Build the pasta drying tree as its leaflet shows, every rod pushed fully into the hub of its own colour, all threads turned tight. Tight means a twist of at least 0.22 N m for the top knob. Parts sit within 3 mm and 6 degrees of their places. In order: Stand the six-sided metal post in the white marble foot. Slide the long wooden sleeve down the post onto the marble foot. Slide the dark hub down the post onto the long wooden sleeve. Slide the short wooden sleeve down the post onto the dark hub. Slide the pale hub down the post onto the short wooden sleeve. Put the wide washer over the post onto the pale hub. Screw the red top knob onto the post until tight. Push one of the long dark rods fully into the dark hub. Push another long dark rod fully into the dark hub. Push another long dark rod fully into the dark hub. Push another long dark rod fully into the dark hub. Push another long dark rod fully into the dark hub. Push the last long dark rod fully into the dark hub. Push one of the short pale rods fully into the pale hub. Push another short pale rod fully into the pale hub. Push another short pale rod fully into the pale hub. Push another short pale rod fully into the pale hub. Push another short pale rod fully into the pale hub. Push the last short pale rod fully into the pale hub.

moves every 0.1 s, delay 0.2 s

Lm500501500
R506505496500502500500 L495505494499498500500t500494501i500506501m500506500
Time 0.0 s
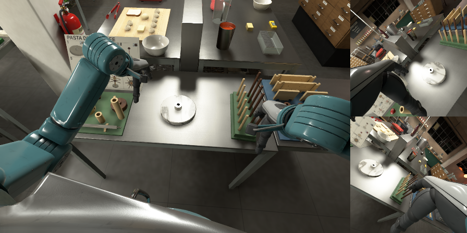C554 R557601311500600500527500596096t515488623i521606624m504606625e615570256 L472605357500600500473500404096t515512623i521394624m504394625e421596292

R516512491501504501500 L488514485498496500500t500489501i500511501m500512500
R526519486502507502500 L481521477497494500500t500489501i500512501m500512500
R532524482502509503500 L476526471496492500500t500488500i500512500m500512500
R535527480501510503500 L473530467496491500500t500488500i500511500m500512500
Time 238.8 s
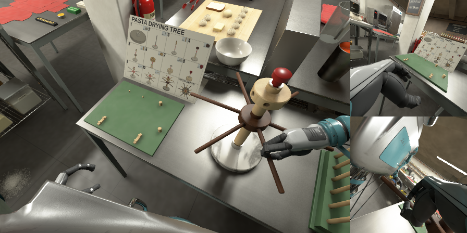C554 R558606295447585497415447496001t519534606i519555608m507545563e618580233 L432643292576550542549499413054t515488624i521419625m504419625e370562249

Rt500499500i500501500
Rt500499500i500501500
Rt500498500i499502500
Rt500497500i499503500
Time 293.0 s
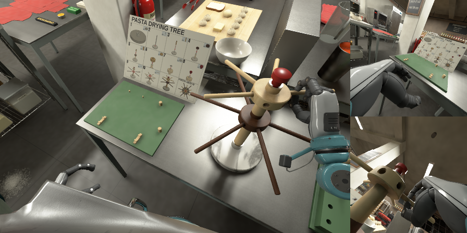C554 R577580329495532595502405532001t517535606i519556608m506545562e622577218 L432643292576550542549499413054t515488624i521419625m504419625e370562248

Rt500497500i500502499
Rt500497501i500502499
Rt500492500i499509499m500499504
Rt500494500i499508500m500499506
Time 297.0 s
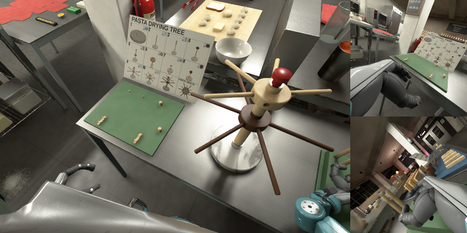C554 R637633297544499590590500456013t517527606i517567607m506544574e604596209 L432643292576550542549499413054t515488624i521419625m504419625e370562249

R508499517499500500500
R506500513
R504500508
hold
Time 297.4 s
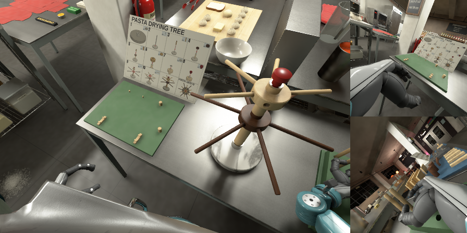C554 R640633303544500590590500456013t517527606i517567607m506544574e604597214 L432643292576550542549499413054t515488624i521419625m504419625e370562248

hold
hold
Rt500505500i500495500
hold
Ri500495500
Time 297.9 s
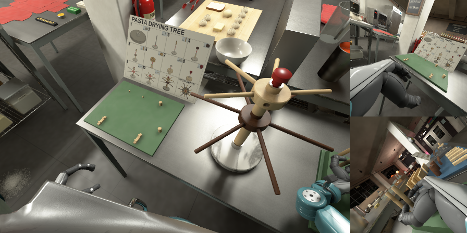C554 R641633304544501590590500456012t517528606i517566608m506544574e604597214 L432643292576550542549499413054t515488624i521419625m504419625e370562248

Ri500495500
Rt500501500i500495500
Rt500502500i500495500
Rt500503500i500495500
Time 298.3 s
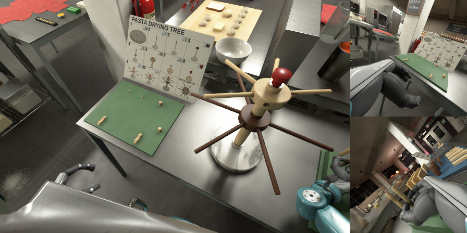C554 R641633304544501590590500456004t517532606i518559608m507544574e604597214 L432643292576550542549499413054t515488624i521419625m504419625e370562248

Rt500504500i500495500
Rt501501498i501498498
Rt501504497i501496496m500500497
Rt501507496i501493495
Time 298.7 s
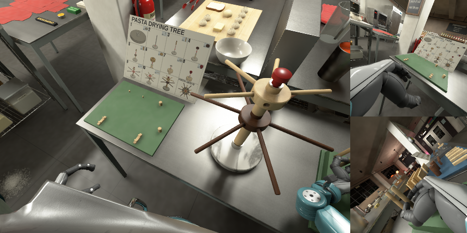C554 R641633304544501590590500456001t517533607i518556609m507544574e604597214 L432643292576550542549499413054t515488624i521419625m504419625e370562248

Ri501494497m500500497
R500494500t500507497i501493497m500500497
R500485500m500500497
R499477500t501507497m500500497
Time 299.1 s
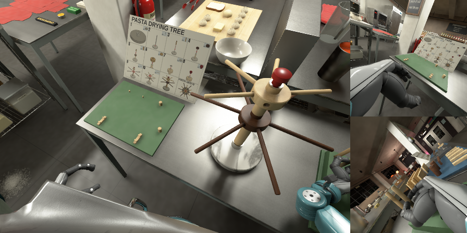C554 R641632304544501590590500456000t518534606i519556607m507544570e604597214 L432643292576550542549499413054t515488624i521419625m504419625e370562248

R499472500m500500497e513488493
R493469499501497497500e514487492
R482468497503493491500m500500497e511489490
R474468496504490487500
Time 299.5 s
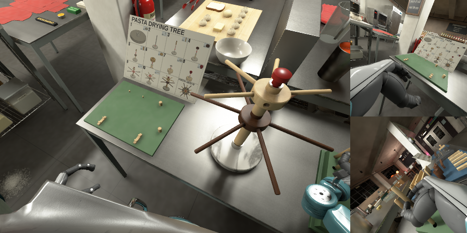C554 R640620304542500591591499458000t518535606i519556608m507544567e609592210 L432643292576550542549499413054t515488624i521419625m504419625e370562248

R472467495504489486500m500500497
R471468495504489486500
R471469495504489486500
R471470496504488485500
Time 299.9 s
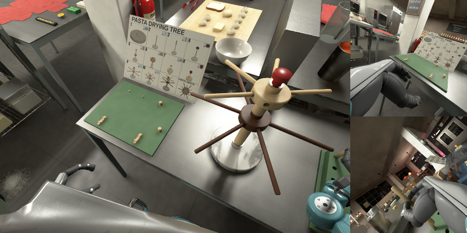C554 R627606302527488596594482471000t518535606i519556608m507544563e613587205 L432643292576550542549499413054t515488624i521419625m504419625e370562248

R470472496504488485500
R471474496505489486500
R471476496505489486500e509488499
R471477496504488485500
